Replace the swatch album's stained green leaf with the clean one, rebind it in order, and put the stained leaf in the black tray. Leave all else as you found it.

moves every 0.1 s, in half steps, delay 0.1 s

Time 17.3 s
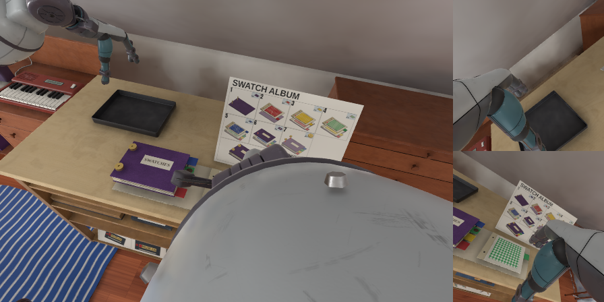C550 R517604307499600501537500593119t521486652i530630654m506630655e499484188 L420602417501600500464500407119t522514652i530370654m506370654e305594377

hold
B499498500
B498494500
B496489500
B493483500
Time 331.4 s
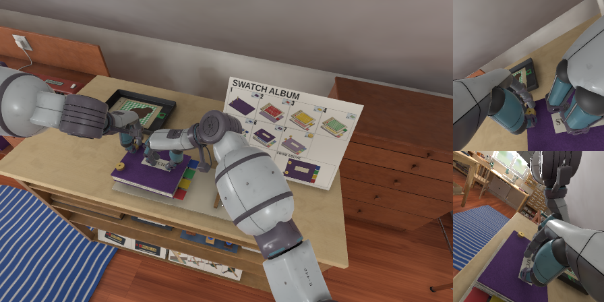C550 R459639352472596507407472524026t521535654i530581654m506581654e545613246 L433641370499600500481500402013t524459653i534425655m508427653e313571341

Rt500495500 L501506502498536497500t496485495i498508497m500503499
L501506502499534498500e471496487
Rt500494500 L501506502499532498500
L501506502499532498500
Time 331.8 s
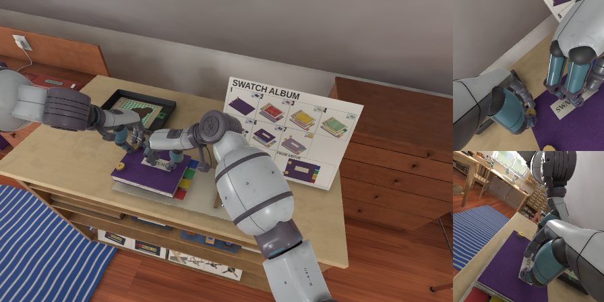C550 R459639352472596507407472524026t521535653i530581654m506581654e545613246 L433641370499600500455500411012t524459653i534425655m508427653e306570338

Rt500494501 L502506503499532498500
R501502502500500500500 L501502502500488500500t496487496
Rt501495501
Lt497492498i499507498m501503499
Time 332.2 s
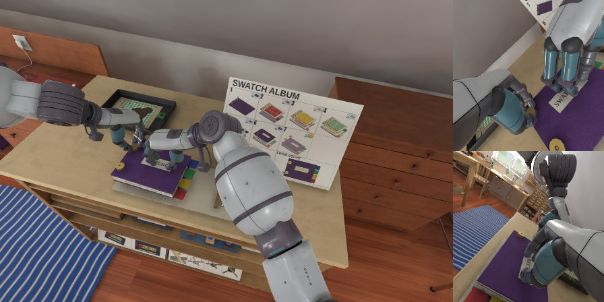C550 R459639352473596507407472524028t521533653i530581654m506581654e545613246 L433641369500600500451500413010t521457652i534426654m508427654e306571338

Lt498497499i499503499m501501499
Lt499500500i500501500m501500500
L500502500
Rt500497501
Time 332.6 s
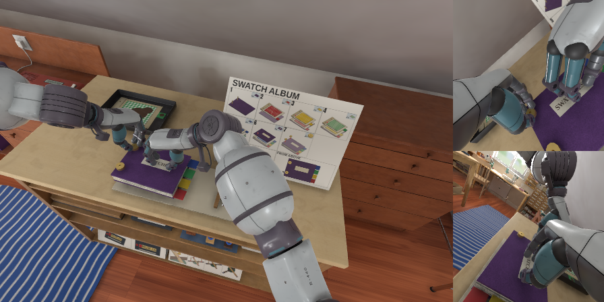C550 R459639352473596507407472524028t522533653i530581654m506581654e545613246 L433640370500600500452500412011t520458652i534426654m509426654e306571338

hold
Rt500498501
L500500500
hold
Rt499498500 Lt500497500i499503499m500502499
hold
Lt500498500i500502500
R500508500 Lt500500499i501500500m500501500
R500510500 L501504502t500501500i500499500m500499500
Rt499498500 L501506502500498500500t500502500i500498500
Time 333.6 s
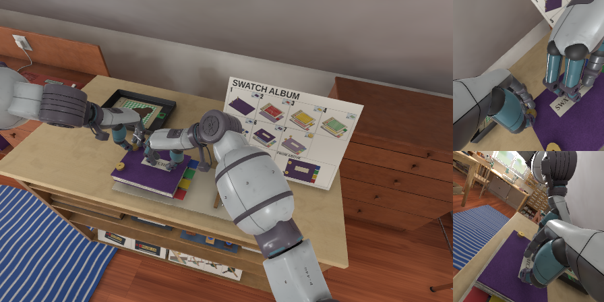C550 R459639352473596507407472524026t522534653i530581654m506581654e545613246 L433640370500600500452500412011t520457652i534427654m509426654e306571338

L499508503500488500500t500502500m500498500
L499510503500454500500t500502500i500498500m500498500
L499508503500422500500t500505500i500495500m500496500e565516525
Rt500498501 L501508502500408500500t501508500i500491500m500493500e589518529
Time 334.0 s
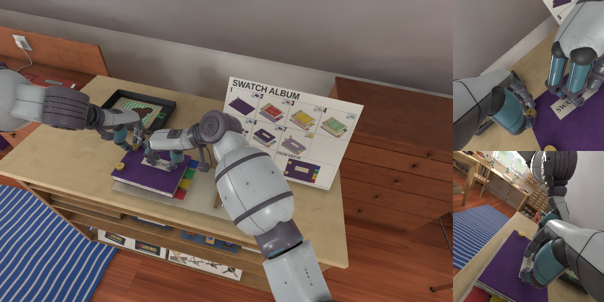C550 R459639352473596507407472524026t521535653i530581654m506581654e545613246 L433641369501600500473500404015t519460652i534425654m509424654e313573341

R499508503 L501508502501404502500t503499500i499500500m500501500e598520529
L501504502502402503500t503493499i499505499m500505499e606520526
L503502501500412504500t502490499i499508499m500507499e595496523
L504502502500448504500t501491499
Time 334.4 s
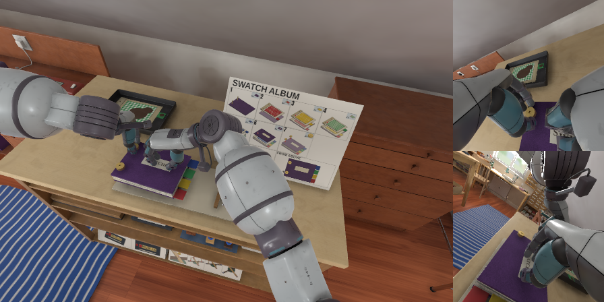C550 R459639352473596506407472524026t522535653i530581654m506581654e545613246 L433642369502600499543499410018t521462652i533423654m509424654e332576345

L502500503t502491498i500505499m499503499e528488506
Lt504490498
Li499505499m499504499
Lt505489498i499506499
